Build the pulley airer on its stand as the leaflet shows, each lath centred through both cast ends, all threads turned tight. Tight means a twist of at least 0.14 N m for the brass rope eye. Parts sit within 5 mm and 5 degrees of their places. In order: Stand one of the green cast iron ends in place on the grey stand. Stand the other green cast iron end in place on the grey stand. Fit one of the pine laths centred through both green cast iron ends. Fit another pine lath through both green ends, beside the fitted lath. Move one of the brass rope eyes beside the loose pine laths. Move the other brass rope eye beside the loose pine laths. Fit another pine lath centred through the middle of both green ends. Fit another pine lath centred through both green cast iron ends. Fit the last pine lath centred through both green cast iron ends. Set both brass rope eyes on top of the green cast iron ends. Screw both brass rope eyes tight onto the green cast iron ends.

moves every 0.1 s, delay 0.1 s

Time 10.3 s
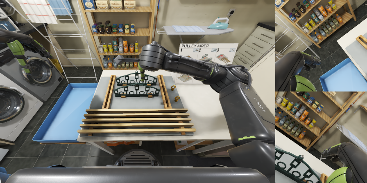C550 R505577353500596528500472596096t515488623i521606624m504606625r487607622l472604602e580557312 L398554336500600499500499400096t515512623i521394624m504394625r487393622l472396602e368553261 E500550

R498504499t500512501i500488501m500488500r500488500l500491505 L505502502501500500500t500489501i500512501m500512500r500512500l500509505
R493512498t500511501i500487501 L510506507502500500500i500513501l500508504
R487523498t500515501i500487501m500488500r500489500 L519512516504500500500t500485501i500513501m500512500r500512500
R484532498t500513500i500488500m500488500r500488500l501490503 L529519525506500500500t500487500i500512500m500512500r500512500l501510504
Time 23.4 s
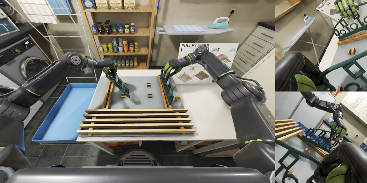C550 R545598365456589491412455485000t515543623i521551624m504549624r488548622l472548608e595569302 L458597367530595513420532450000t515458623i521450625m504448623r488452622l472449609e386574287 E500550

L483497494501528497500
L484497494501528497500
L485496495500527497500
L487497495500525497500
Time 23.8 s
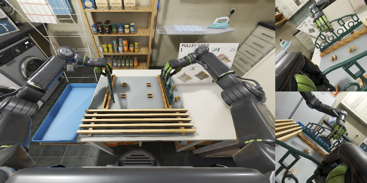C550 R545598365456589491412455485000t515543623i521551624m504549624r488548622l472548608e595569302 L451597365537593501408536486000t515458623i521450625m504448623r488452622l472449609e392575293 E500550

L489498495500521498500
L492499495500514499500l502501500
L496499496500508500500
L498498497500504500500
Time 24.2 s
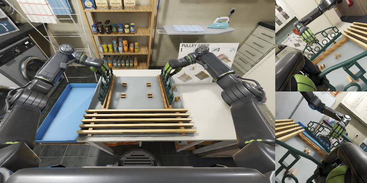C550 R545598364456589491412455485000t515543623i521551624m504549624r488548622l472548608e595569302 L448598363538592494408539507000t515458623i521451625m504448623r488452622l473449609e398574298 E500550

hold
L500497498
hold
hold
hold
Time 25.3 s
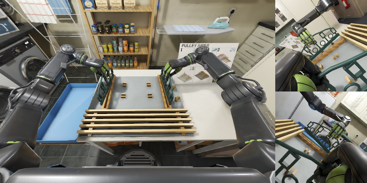C550 R545598364456589491412455485000t515543623i521551624m504549624r488548622l472548608e595569302 L448598363538592493408539508000t515458623i521451625m504448623r488452622l473449609e399574299 E500550

Rt498512495 L500497498500499502500
L500498499500498502500
L500499499500497503500
L500499499500497503500
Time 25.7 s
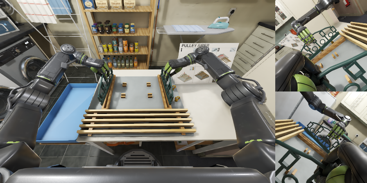C550 R545598364456589491412455485000t515543623i521551624m504549624r488548622l472548608e595569302 L448599363536593494407537506000t515458623i521451625m504448623r488452622l473449609e398574298 E500550

L500498499500498502500
hold
hold
hold
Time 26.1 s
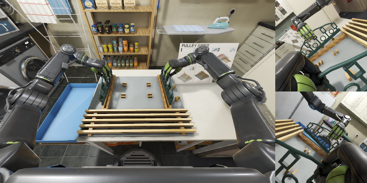C550 R545598364456589491412455485000t515543623i521551624m504549624r488548622l472548608e595569302 L448599364534594494406534503000t515458623i521451625m504448623r488452622l473449609e398574298 E500550

R500497497
R499498496 L499497497
R499500496 L499500497
R499503497 L499503498
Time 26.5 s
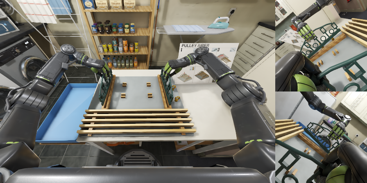C550 R545599364456589491412455485000t515543623i521551624m504549624r488548622l472548608e595570302 L448600363534594494406534503000t515458623i521451625m504448623r488452622l473449609e398574298 E500550

R500505498 L500505500
R500506499 L500506501
R501504501 L500504502
R502502503500499501500 L500502503
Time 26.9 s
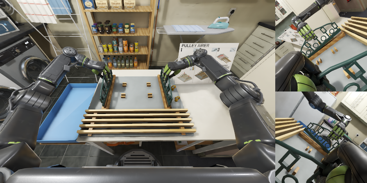C550 R545603365456589491412455485000t515543623i521551624m504549624r488548622l472548608e594571302 L448604365534594494406534503000t515458623i521451625m504448623r488452622l473449609e399575298 E500550

R502500503501499501500l500498500 L500501502502500501500
R502501502502499501500 L500502500503500501500t502486495l499501500
R501503497504500500500 L500504496505500500500e496502496
R500506493505500500500l501499499 L500506493506500500500e492504492
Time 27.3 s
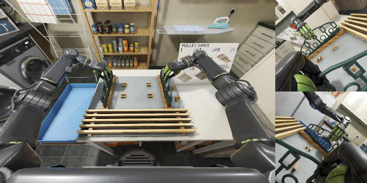C550 R545605366455589492413454483000t515543623i521551624m504549624r488548622l472548609e592572303 L448607365534594498406534505000t515458623i521451625m504448623r488452622l472449609e399576298 E500550

R501506492505500500500 L500506492505500500500e493506491
R501504493504500500500 L500504493504500500500l501502500e495506493
R501501494503500500500 L500502494503500500500e497504496
R500501495502500500500 L500501495502500500500e498502497
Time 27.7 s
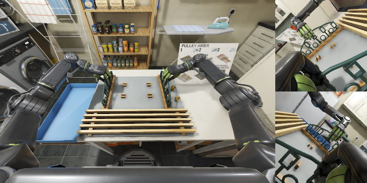C550 R545609364455589498413455480000t515543623i521551624m504549624r488548622l472548608e596575300 L448610364533594504406533507000t515458623i521451625m504448623r488452622l472450609e395579294 E500550

hold
hold
R501498498 L500498498
hold
R500500498t498509497i500495498m500497499 L500500498t501489496i499508497
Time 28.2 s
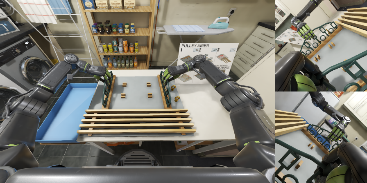C550 R545609364455589499413455480000t515543623i521551624m504549624r488548622l472548608e597575300 L448610363534594505406533507000t515458623i521451625m504448623r488452622l472450609e395579294 E500550

Rt499503499i500498499m500499499l500499500 Lt500496499i500503499l500501500
Rt500499500i500501500m500501500r500501500l500501500 Lt500501500i500499500m500499500r500499500l500499500
Rt500497500i500503500m500504500r500504500l500503500 Lt500503500i500497500m500496500r500496500l501497500
Rt500495500i500505500m500505500r500506500l500505500 Lt501505500i500492501m500494500r500494500l501496500
Rt500479501i500517501m500521503r499522500l499521501 L499499499t501520500i500478499m500485501r499477500l500478500
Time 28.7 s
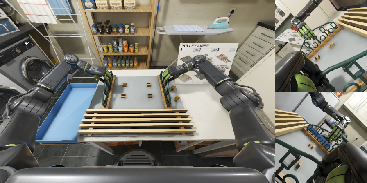C550 R545609364455589498413455480000t515542623i521553624m504551624r488550622l472549608e596575300 L448611363534594505406533507000t514460623i522448625m504446623r488450622l472448609e395579294 E500550

Rt500476501i500517502m500517501r500520500l499521501 Lt501523500i500482500m500486502r500478501l499482500
Rt500477500m500514500l500515501 L500499499m500488502r500485500l499485499
Rt500490500r501506500l501508500 Lt500504500i499496500l501494499
Rt500502500m500503500 Lt500497501m500497501
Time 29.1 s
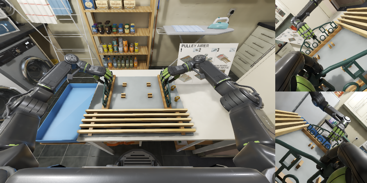C550 R545609364455589498413456480038t515517624i521570626m504569625r487570622l471570610e596575300 L448611364533594505406533507037t515482623i522429625m504431625r487428622l472429609e395579294 E500550

hold
R501498498t500505500 Ll500499500
L499499499
R502499499 L497498499
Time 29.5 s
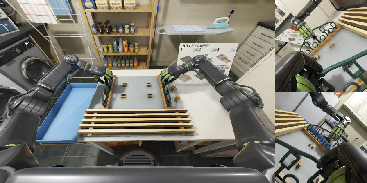C550 R545609364455589498413456480035t515521624i521571626m504571625r488572622l472573610e596575300 L448611364533594505406533507035t515479625i521428625m504429625r487428622l473427609e395579294 E500550

R502499499 L497498499
R502498499 L497498499
R503498499
L498498499
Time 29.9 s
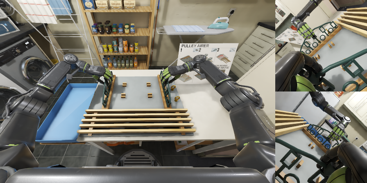C550 R546609364455589498413456480034t515522624i521571626m504571625r488572622l472573610e596575300 L446611364533594505406533507035t515478625i521428625m504429625r487428622l473426609e395579294 E500550

R501497498 L499497499
R500488498 L499488498
R500478499e502489502 L500478498
R500469499e503484502 L500469499
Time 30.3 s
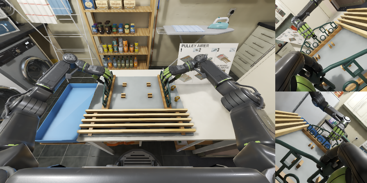C550 R547606364455589498413455480034t515522624i521571626m504571625r488572622l472573610e597573300 L446607363533594505406533507035t515478625i521428625m504429625r487428622l473426609e394577294 E500550

R500465499 L501465499
R500467498 L500467499
R500473498t500504501i500494500m500495500r500494500l500495500 L500473498500499500500t500494500i500504500m500505500r500506500l500505500
R499485496499504499500 L501485495499496500500
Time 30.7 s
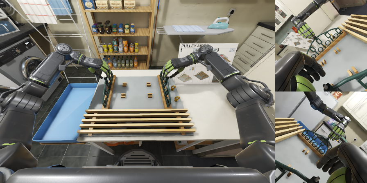C550 R547594364455589499413456480034t515522624i521571626m504571625r488572622l472573610e599568300 L446596364533594505406533507035t515478625i521428625m504429625r487428622l473426609e394573296 E500550

R498495493498508498500t500504500i500494500m500495500r500494499l500495500 L503496492498492501500i500504500m500505500r500506500l500505500
R497502488497514497500t500506500m500496500r500497499l500496500 L505503487497485503500t499496500i500504500m500504500l500504500
R495503484496519496500t500506499i500496499m500499500 L507504483496479503500i500504500e475500474
R494504480495523495500t500504500i500499500m500498500e531498470 L508504479495476503500t500498499i500501500m500501499
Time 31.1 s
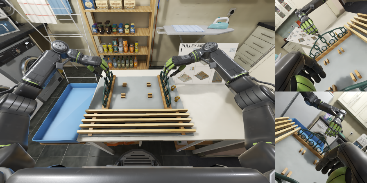C550 R546592361459591502409459495022t515528625i521564626m504565625r488565621l472567610e608568292 L447593360530595507405530490022t515472625i521434625m504435625r487435622l473433609e386573288 E500550

R493504480494525495500t500505498i500497499m500498499e529493469 L508505478495475504500t501491498i500503499m500503499
R492504480494525495500t500500501i500501500m500498500 L509505479495474504500t500497499i500501500m500501500
R492504481494525495500t500499500 L509505480494474503500t500493499i500504500m500502500
R493504481494525495500 L509505480494474503500t501491497i500505499m500503499r500501500
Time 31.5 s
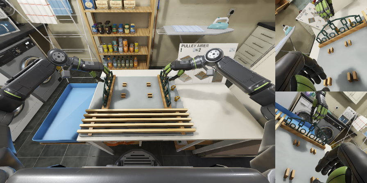C550 R543594353468594507411467531016t515532624i521562625m504563625r488564621l472566610e619564280 L450595352521597509414522454014t515466623i521437625m504438625r487435622l473434609e377570278 E500550

R493505481494525495500 L508505479494474504500t500504501i500500501m500499500
R492504481494525495500 L509505479495474504500i500498501
R492504480494525495500 L509505479495474503500
R492504481494525495500 L508505480494474503500
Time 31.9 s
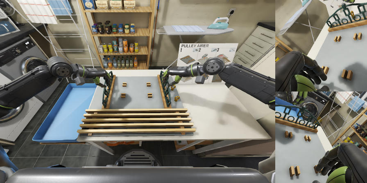C550 R540596346478597509426478564018t515530624i521563625m504563625r488564621l472566610e623560274 L454598344512599508437513424015t515467624i521437626m504437625r487436622l473434609e375567275 E500550

R492505482494525495500 L508505481494473504500
R492505482494525494500 L509505481494473504500
R493504482494525494500 L509506480495474504500
R493504483494525495500 L509507479495475504500
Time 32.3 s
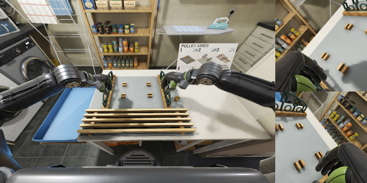C550 R537599338489599506453490588018t515530624i521563625m504563625r488564621l472566610e621559278 L457601335504600502471503405017t515469624i521437626m504437625r487436622l473434609e379570282 E500550

R492505482495525495500e482499526 L509509478495478504500
R492507481495524494500e479499529 L509515477496483503500
R491509480495521495500e478502528 L510520476497489502500
R490515478496515496500e480507523 L508519480
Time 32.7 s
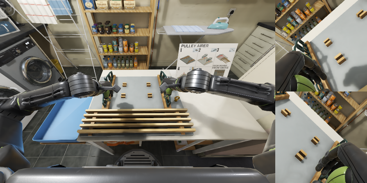C550 R534602330497600501486499599018t515530624i521563625m504563625r488564621l472566610e613560289 L461607326500600497499497400017t515469624i521437626m504437625r487436622l473434609e387575289 E500550

R490519477497509498500 L506514485
R492518480498505499500 L503507492
R495514486
R497507492
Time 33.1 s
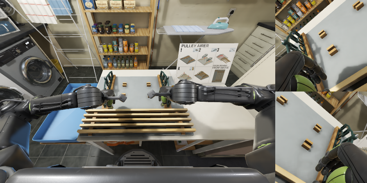C550 R531609322499600498499502600018t515530624i521563625m504563625r488564621l472566610e608564294 L463611321499600497501497400017t515469624i521437626m504437625r487436622l473434609e389577290 E500550

hold
hold
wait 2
R500499500
R500500501 L500500500
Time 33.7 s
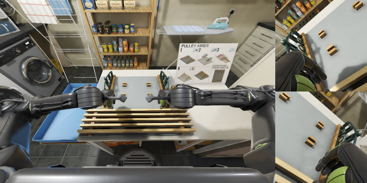C550 R530611321500600497499503600018t515530624i521563625m504563625r488564621l472566610e608564294 L463612321499600496501496400017t515469624i521437626m504437625r487436622l473434609e389577290 E500550

hold
hold
hold
R501506499 L500505499
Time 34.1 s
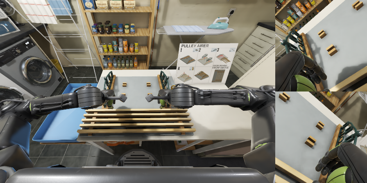C550 R530611321500600497499503600018t515530624i521563625m504563625r488564621l472566610e608564294 L463612321499600496501496400017t515469624i521437626m504437625r487436622l473434609e389577290 E500550

R501513499 L500513499
R501521498500499500500 L500521498
R500526498501499500500 L500526498
R500525498 L499524499
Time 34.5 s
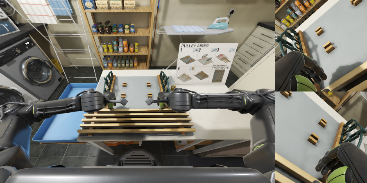C550 R531619321500600497498503600018t515530624i521563625m504563625r488564621l472566610e608569292 L463620321499600496501496400017t515469624i521437626m504437625r487436622l473434609e388581287 E500550

R500518499e499507498 L499518499
R500512499 L500512499
R500508499 L500508499
Rt500498501 L500504498
